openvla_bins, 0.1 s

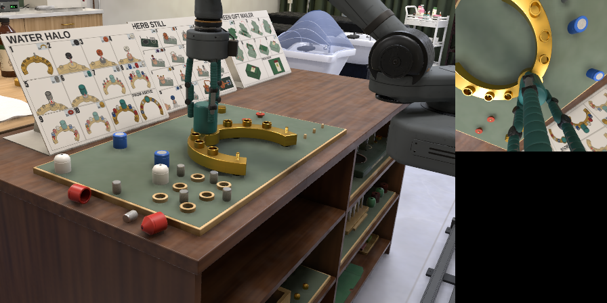R -54 -95 1197, -4 94 35, -59 25 -77, 57. Base. Camera 426, 4 -94 -35

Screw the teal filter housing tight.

128 128 128 128 128 128 105 128 128 128
